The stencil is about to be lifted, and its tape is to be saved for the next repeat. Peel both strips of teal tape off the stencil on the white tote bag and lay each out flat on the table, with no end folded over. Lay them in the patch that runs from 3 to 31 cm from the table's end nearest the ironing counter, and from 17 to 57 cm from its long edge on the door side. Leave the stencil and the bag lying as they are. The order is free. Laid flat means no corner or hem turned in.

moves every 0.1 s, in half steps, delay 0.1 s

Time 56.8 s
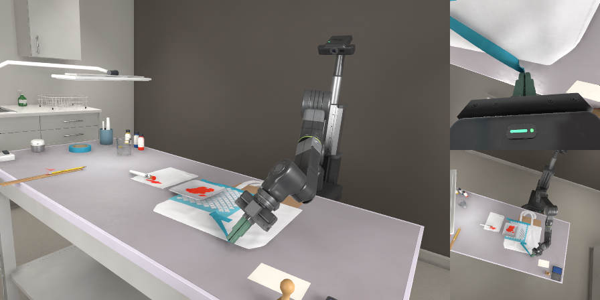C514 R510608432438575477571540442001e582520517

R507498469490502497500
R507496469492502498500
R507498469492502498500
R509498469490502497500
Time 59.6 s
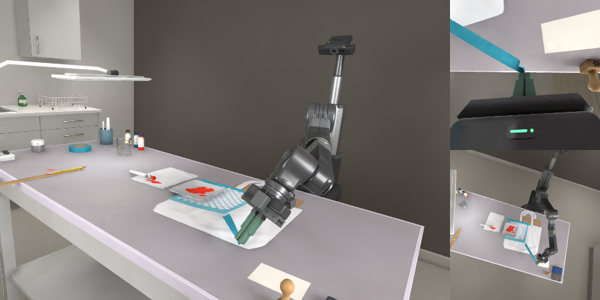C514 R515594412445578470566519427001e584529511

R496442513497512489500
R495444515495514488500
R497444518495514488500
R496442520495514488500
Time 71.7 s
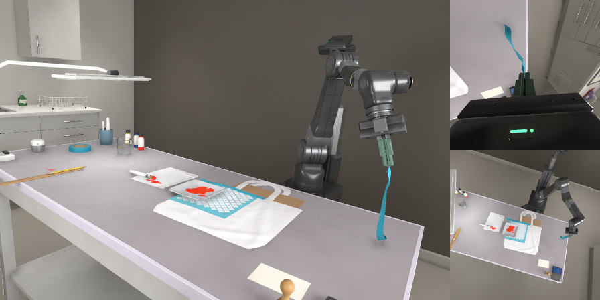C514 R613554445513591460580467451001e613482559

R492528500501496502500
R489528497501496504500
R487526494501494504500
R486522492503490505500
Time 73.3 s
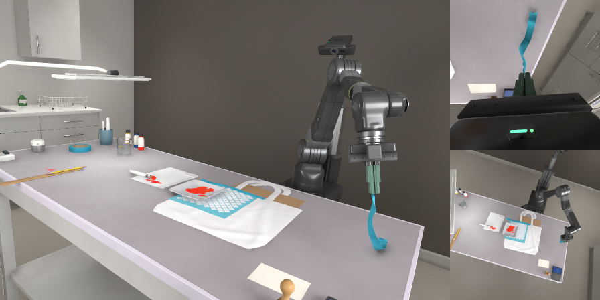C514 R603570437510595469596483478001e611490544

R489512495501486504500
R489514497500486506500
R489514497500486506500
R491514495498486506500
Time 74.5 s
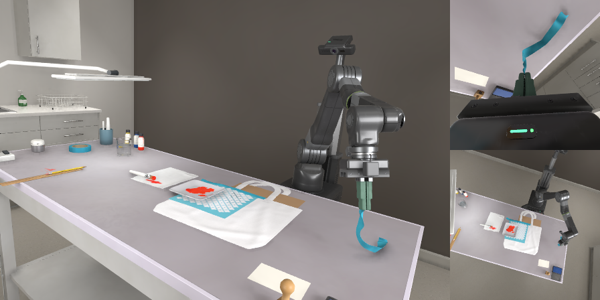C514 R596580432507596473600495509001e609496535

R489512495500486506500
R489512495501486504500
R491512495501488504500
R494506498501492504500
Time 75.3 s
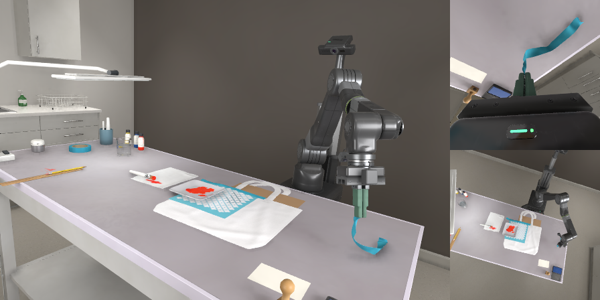C514 R593583430505597475598500520001e608499532

hold
R506486506499506498500
R512476510499514496500
R517468512500518494500
R519466512500520494500
R522464511498520493500
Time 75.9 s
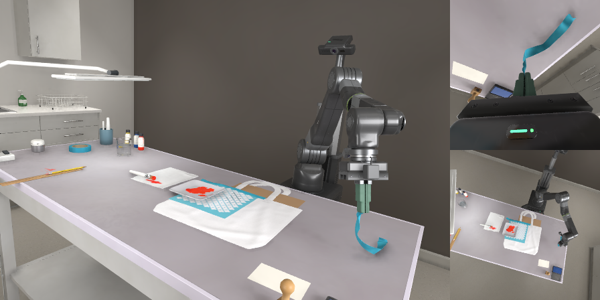C514 R596579431506596474599496510001e609496535

R521464513498520493500
R521464513500520492500
R521464513500520492500
R521462513500522494500
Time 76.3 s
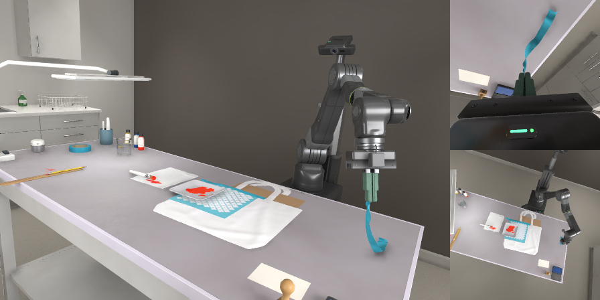C514 R601572433507596472600492496001e611494538

R519464514498522493500
R519468514498520493500
R519470514498518493500
R520472517498518493500
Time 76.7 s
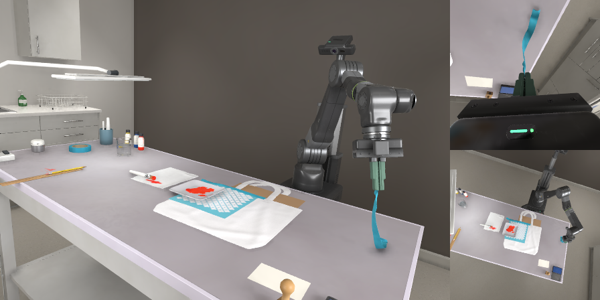C514 R605565435507595470597486481001e612490543

R518474518498518493500
R518476518498518493500
R518476516498518493500
R518474518498518493500
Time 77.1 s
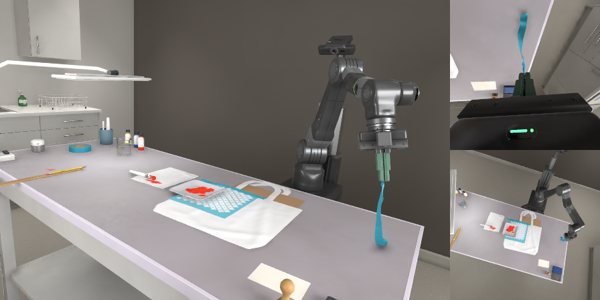C514 R610559438508594468592481467001e614487549

R518476518498518493500
R518476518496518493500
R518478518496518493500
R516476517498518493500
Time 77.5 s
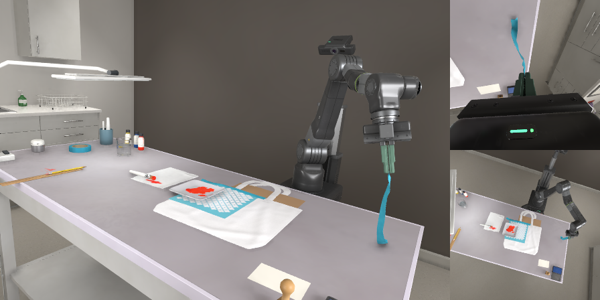C514 R614554441508593464586475455001e615484554

R512478516497516495500
R509480513497514495500
R505482512497512495500
R503486511499512498500
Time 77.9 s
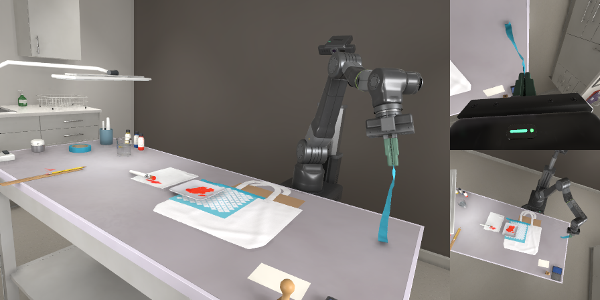C514 R616550444508592462579471446001e615482558

R503486511499512498500
R504484514497512497500
R502484513497512497500
R503484511499512498500
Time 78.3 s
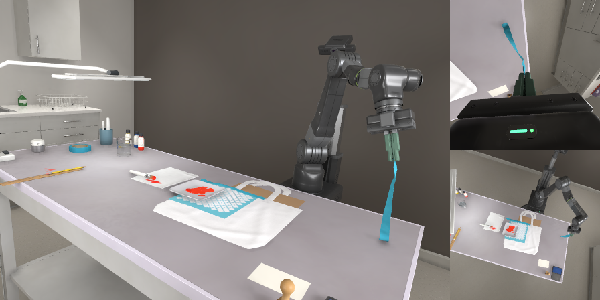C514 R617547446506591459574469440001e616480562

R503484511499512498500
R501482511499512498500
R499482510499512498500
R500484508498512499500
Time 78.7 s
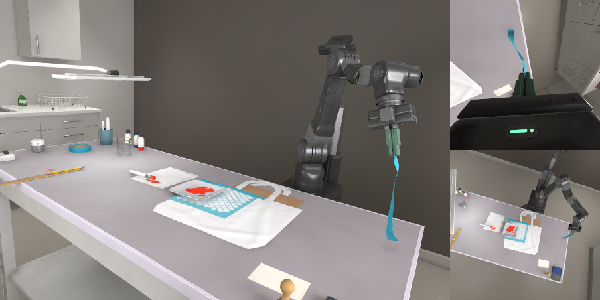C514 R618544448504591458567467434001e616480564

R500486508498510499500
R500486508500510500500
R500484508500510500500
R500484506500510500500
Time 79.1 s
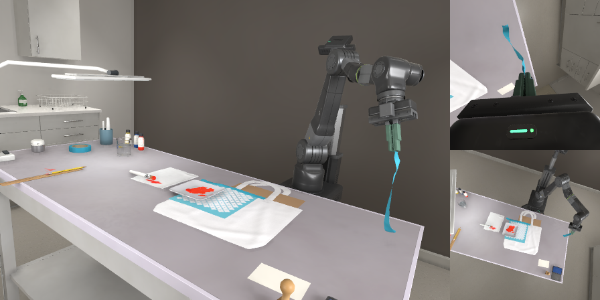C514 R618541449501591458562466429001e616479566

R498486506500508500500
R498492506500506500500
hold
hold
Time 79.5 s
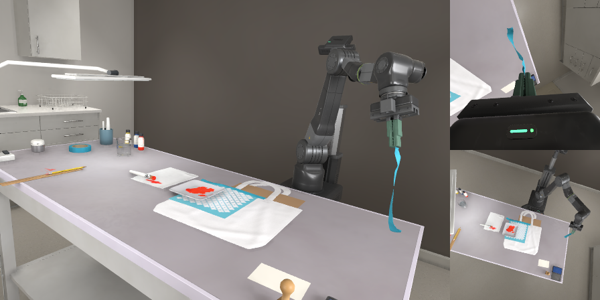C514 R618539449499591458558466426001e617479567

hold
hold
hold
hold
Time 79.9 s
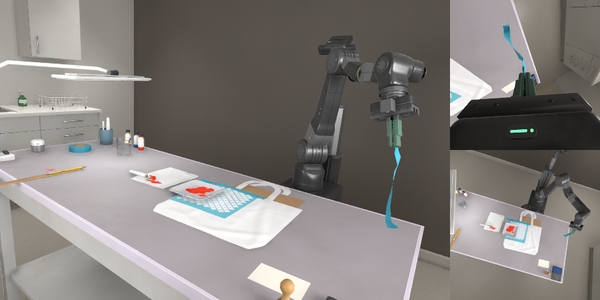C514 R618539450498591458558466426001e617479567

hold
hold
hold
hold
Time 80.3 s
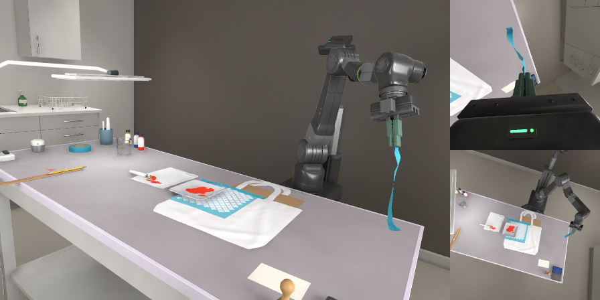C514 R618539450498591458558466426001e617479567

hold
hold
hold
hold
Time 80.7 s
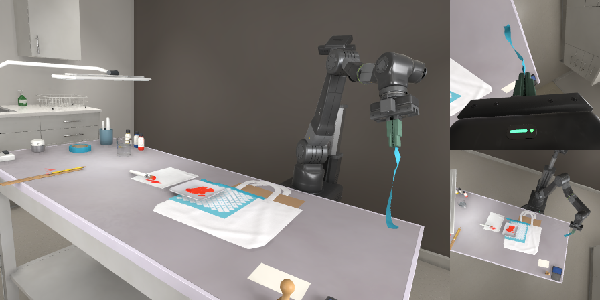C514 R618539450498591458558466426001e617479567

hold
hold
hold
hold
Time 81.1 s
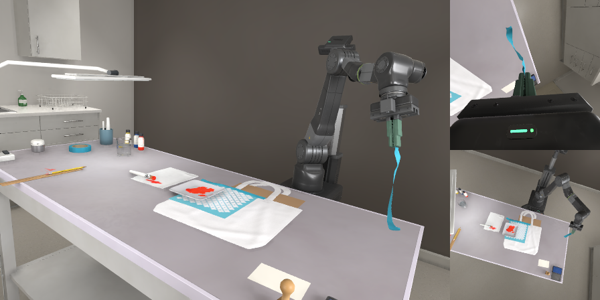C514 R618539450498591458558466426001e617479567

hold
hold
hold
hold
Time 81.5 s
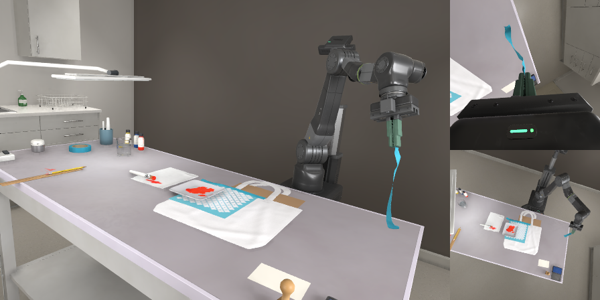C514 R618539450498591458558466426001e617479567

hold
hold
hold
hold
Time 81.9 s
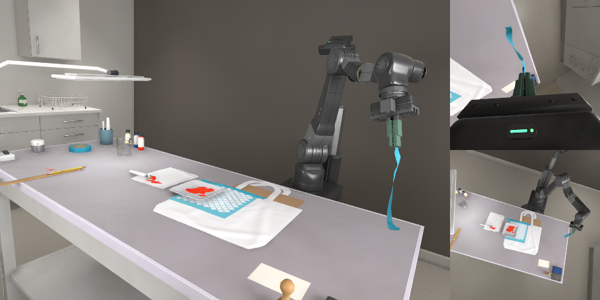C514 R618539450498591458558466426001e617479567

hold
hold
R495510503
R491524503
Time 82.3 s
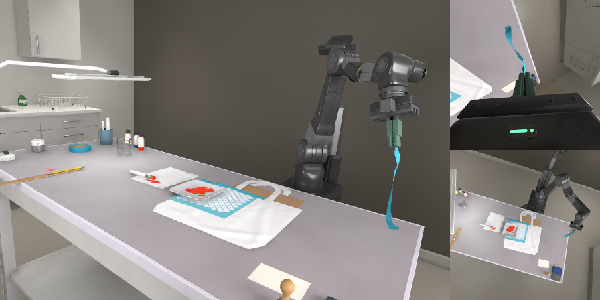C514 R618540450498591458558466426001e616479567

R489532503
R489532503
R489532503
R487532502
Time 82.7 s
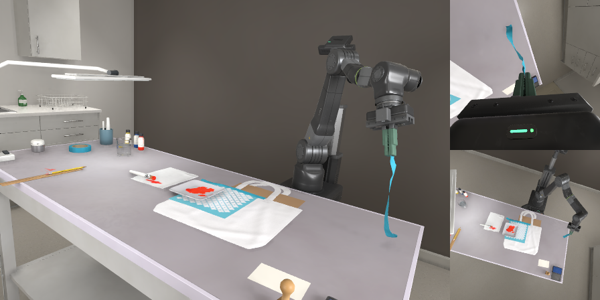C514 R616548450498591458558466426001e616479566

R488526498
R491520495500498500500
R492516493500494500500
R490514493500490500500
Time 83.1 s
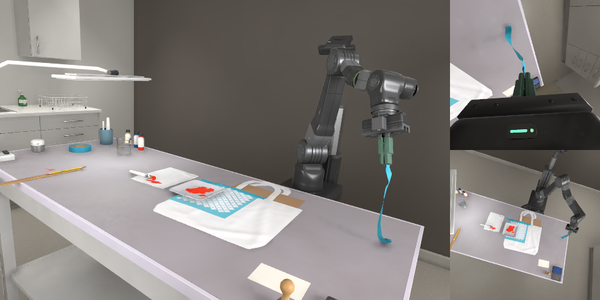C514 R614552449499591458559467427001e616480564

R490510491501490502500
R490506491501488502500
R492504491501488502500
R492504493501488502500
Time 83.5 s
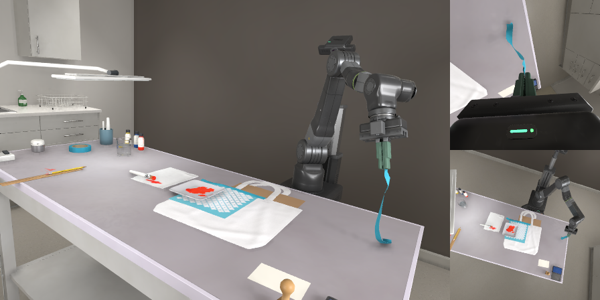C514 R612555446501591459566468432001e615481560

R492504493501488502500
R492506493501488502500
R492504491501488502500
R492504491501488502500
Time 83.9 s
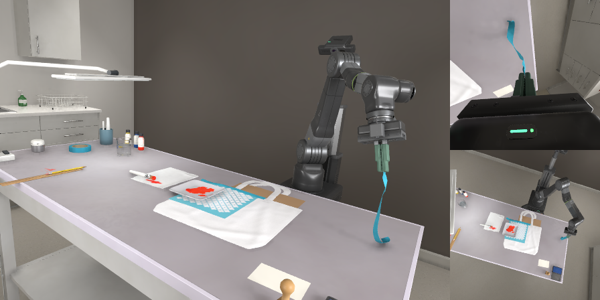C514 R610556444503592460573471438001e614482557

R492504491502488501500
R492506493502488501500
R490504493501488502500
R492504493501488502500
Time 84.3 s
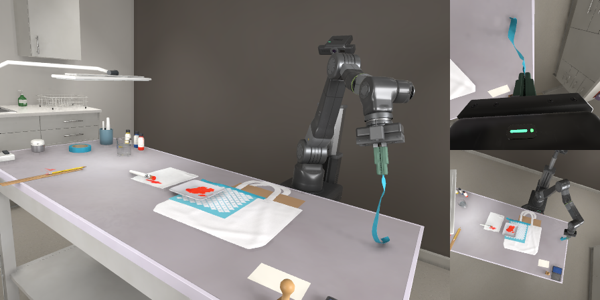C514 R609558442506592462578472444001e614483555

R492504491501488502500
R492504491501488502500
R492506493501488502500
R492506493501488504500
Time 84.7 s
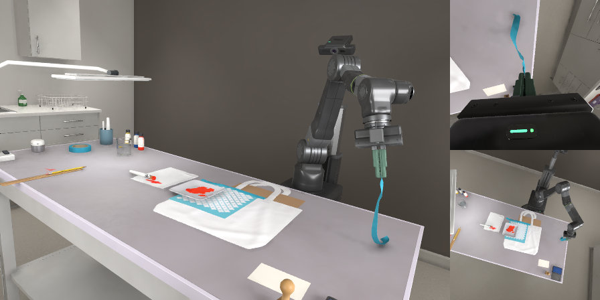C514 R607559439507593464584475452001e613486551

R489510495501486504500
R489512495503486505500
R489512495501486504500
R489514495501486504500
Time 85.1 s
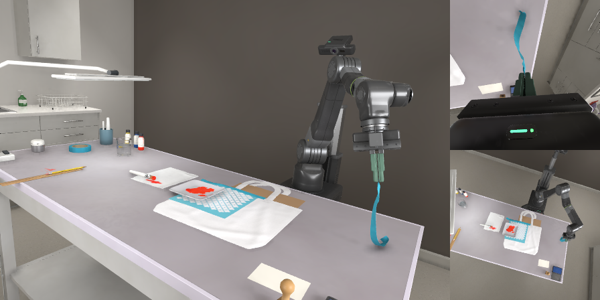C514 R605562437508594466589478460001e612487547

R489514495500484506500
R489514495500484506500
R489514495500486506500
R489514497503486505500
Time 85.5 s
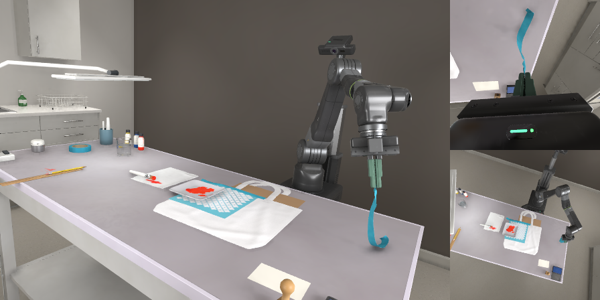C514 R603566435507594467594482470001e611489544

R489514495503486505500
R487512494500484506500
R489514495500484506500
R489514495501486504500
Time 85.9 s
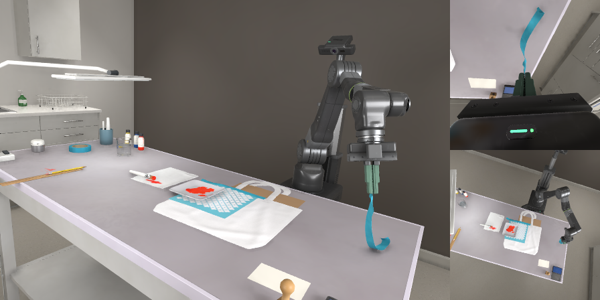C514 R600569434507595470597487481001e610492541

R489514495501486504500
R489514495500484506500
R489514495500484506500
R489514495501486504500
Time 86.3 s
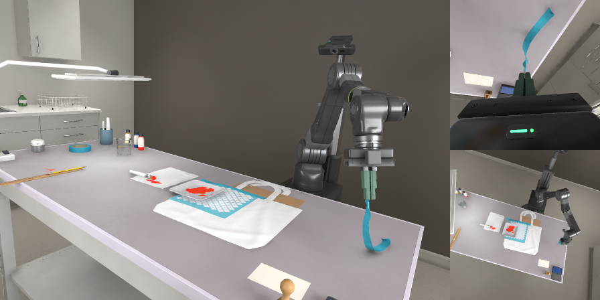C514 R598572432507595471599490491001e610493538

R489512495501486504500
R489514495500486506500
R489514495500486506500
R489514495501486504500
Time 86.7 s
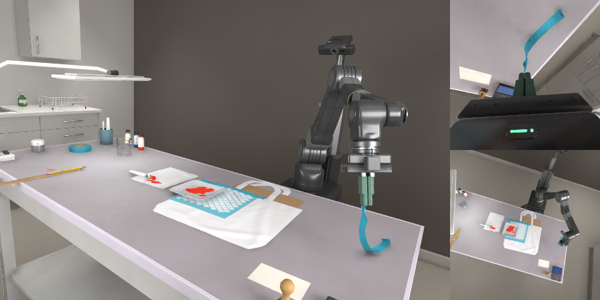C514 R596576430506596472600494501001e609496535

R487514494503484505500
R489514495502484507500
R489512495500486506500
R490512497499488504500
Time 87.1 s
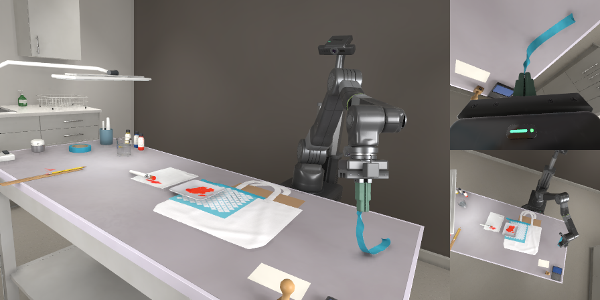C514 R593579428505597475599498512001e608498532

R494508498499492502500
hold
hold
R499496504
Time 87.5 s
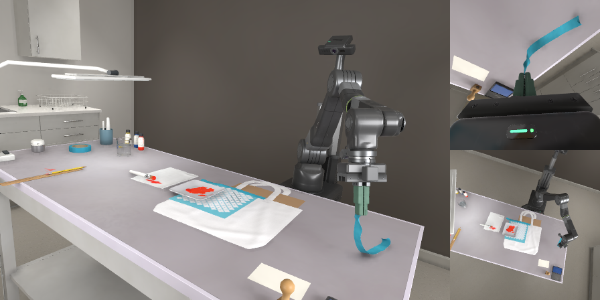C514 R593581428505597475599499517001e608500531

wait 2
R497506497499494502500
R493514489499490504500
R490520484499486504500
R490522484499484504500
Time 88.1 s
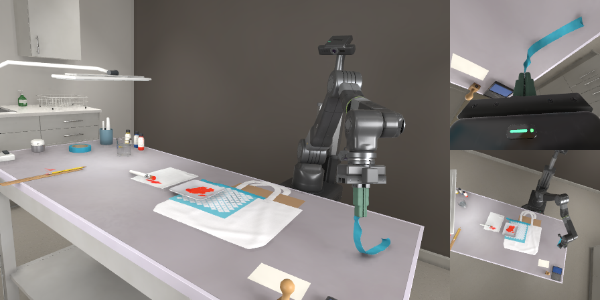C514 R592583426504597475598501522001e607502528

R492522485499484504500
R492520485499486504500
R490522484499486504500
R490522484499484504500
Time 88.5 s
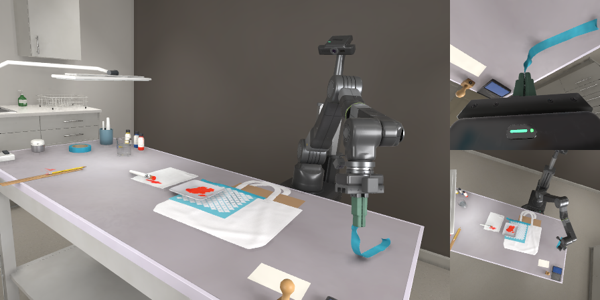C514 R590588422505597475595504532001e606506524

R490522484499484504500
R490522484499484504500
R488524486499486504500
R485526487499486504500
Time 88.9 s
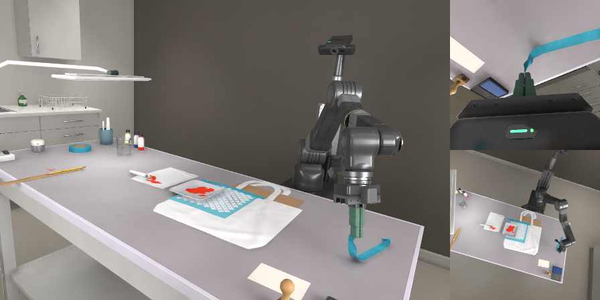C514 R588592418505597475591506542001e605510520

R483526487499488504500
R483526488501490504500
R483528488501490502500
R483528488499490502500
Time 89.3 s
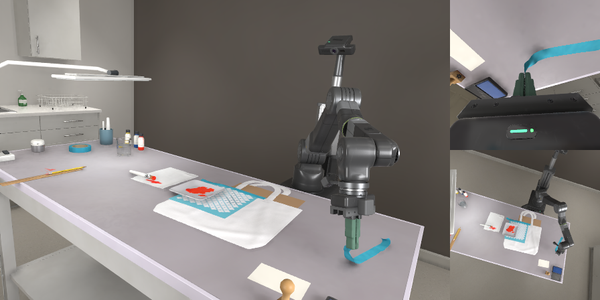C514 R584599415504597476586509550001e604516516

R482526490499490502500
R484524491501492502500
R488520492501494502500
R490516493499496502500
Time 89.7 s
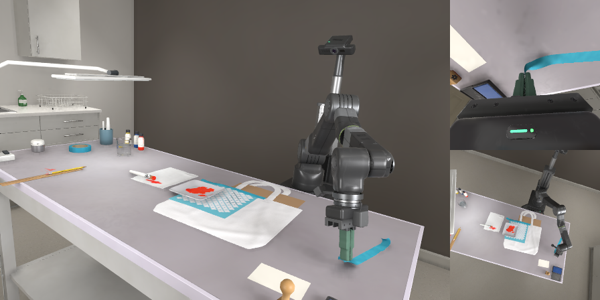C514 R581605413505597477582509556001e602521512

R490512497499496502500
R490512497
R491512495500496500500
R491512495502496501500
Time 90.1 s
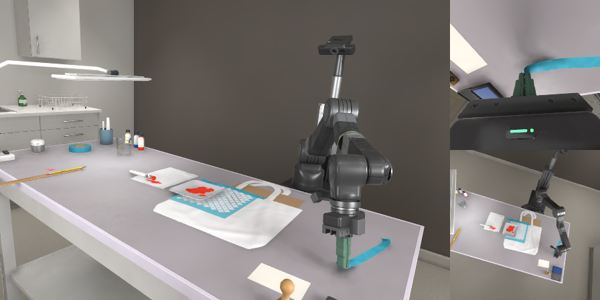C514 R579608411504597477581510558001e601525510

R492506498
R496498501499500502500
hold
hold
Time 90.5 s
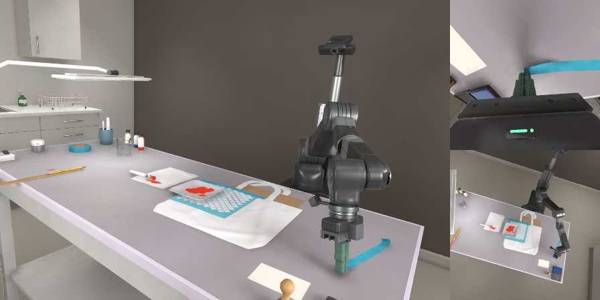C514 R578610410504598479580509560001e600527509

R496502501499500502500
R496506501501500502500
R498508501
R498506501501500502500
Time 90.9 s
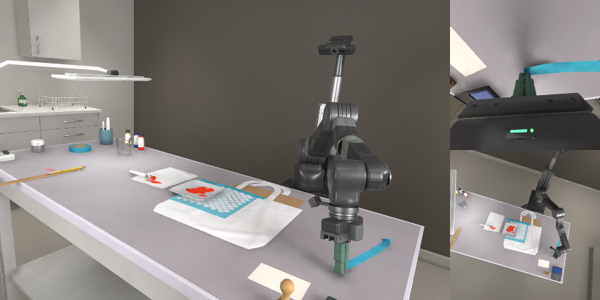C514 R578611410504598480580509560001e600528508

hold
hold
hold
R499498502500500500500
hold
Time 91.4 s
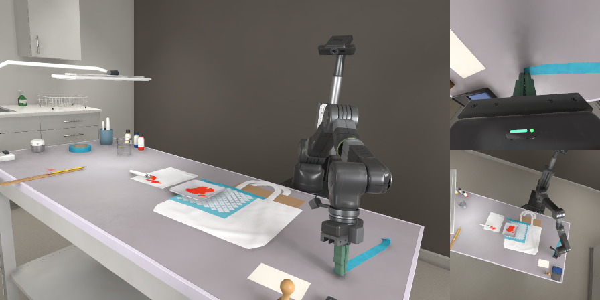C514 R578613410503598481580509560001e600529508

hold
hold
R499498502498500499517
hold
R497498503499500502500
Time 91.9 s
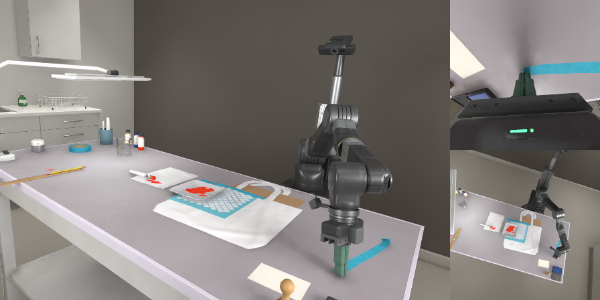C514 R578613410504598481580508560001e600529508

hold
R499498502
hold
hold
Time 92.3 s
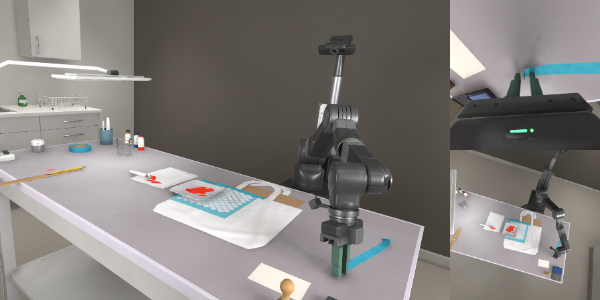C514 R578613410503598481580509560018e600529508

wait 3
R498496501
R494496498
R490498497
R490498497
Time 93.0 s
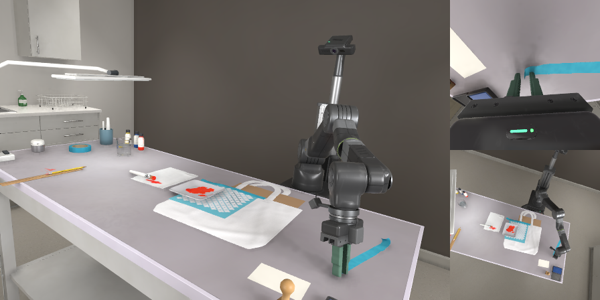C514 R577612410503598481580509560018e600530507

R492498498
hold
R499498502
hold
